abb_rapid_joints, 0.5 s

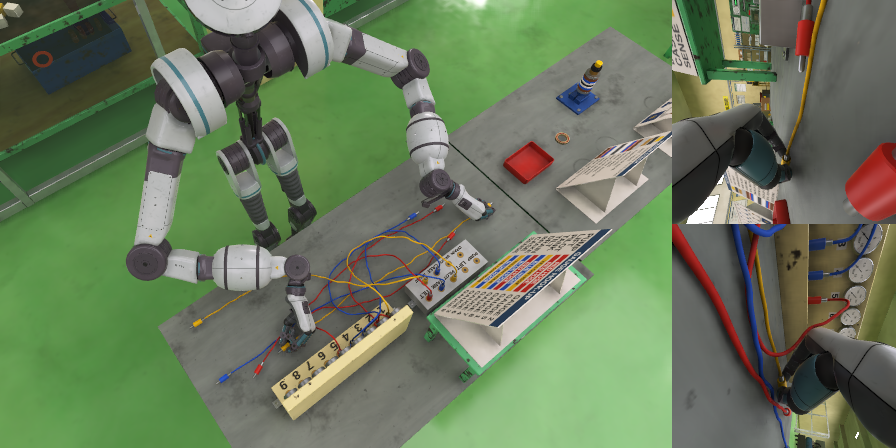R joints 33 44 -61 108 -21 -93 37, 588 -335 15, 10 -79 -60, 99 7 8, 0, tips 20 47 151, 24 76 154, 9 54 89. L joints 24 54 -42 99 -16 -71 33, 627 535 15, 9 80 -60, -100 5 -8, 3, tips 19 -42 153, 23 -78 155, 8 -54 93. Torso joints 563. Base. Camera 1021 -468 1580, -38 30 -88, 62 78 0
T_ROB_R: MoveAbsJ [33.3,43.9,-60.5,108.2,-20.9,-92.5,36.6], vmax, fine, tool0;
T_ROB_R: g_MoveTo 0.0;
T_ROB_R: Set_thumb [20.1,46.5,151.2];
T_ROB_R: Set_index [23.6,76.3,154.1];
T_ROB_R: Set_middle [8.7,54.1,88.9];
T_ROB_L: MoveAbsJ [23.9,53.5,-41.6,99.5,-15.8,-70.7,32.6], vmax, fine, tool0;
T_ROB_L: g_MoveTo 3.2;
T_ROB_L: Set_thumb [18.9,-42.5,153.4];
T_ROB_L: Set_index [23.3,-77.8,155.3];
T_ROB_L: Set_middle [8.3,-54.3,92.8];
Set_torso [563.4];
Set_base [0.0,0.0,0.0];

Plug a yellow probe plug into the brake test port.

T_ROB_R: MoveAbsJ [33.6,44.0,-60.4,108.1,-20.1,-92.3,36.2], vmax, fine, tool0;
T_ROB_R: Set_thumb [24.1,64.7,145.3];
T_ROB_R: Set_index [27.5,54.3,146.5];
T_ROB_R: Set_middle [8.8,54.3,82.2];
T_ROB_L: MoveAbsJ [24.2,53.5,-41.5,99.2,-15.1,-70.3,32.3], vmax, fine, tool0;
T_ROB_L: g_MoveTo 0.0;
T_ROB_L: Set_thumb [23.1,-63.1,146.8];
T_ROB_L: Set_index [27.3,-56.0,148.1];
T_ROB_L: Set_middle [8.3,-53.4,88.8];
Set_torso [561.4];
